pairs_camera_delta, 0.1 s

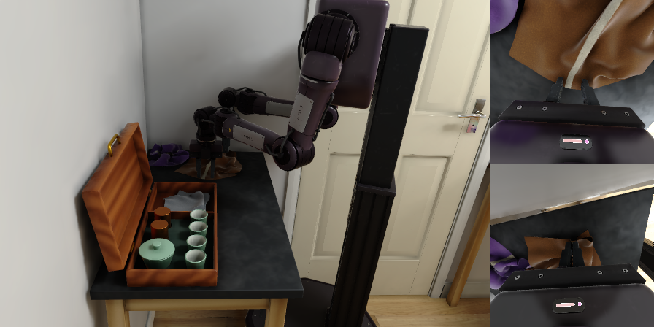R -77 -57 1475, -6 91 41, 100 8 -2, 2. L -140 37 1315, -6 91 42, 100 2 9, 35. Base. Camera 600, 6 -91 -41

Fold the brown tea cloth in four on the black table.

R: grip=-2 | L: position x=+0 y=+1 z=+0 | base forward=+0 left=+0 turn_left=+0.0
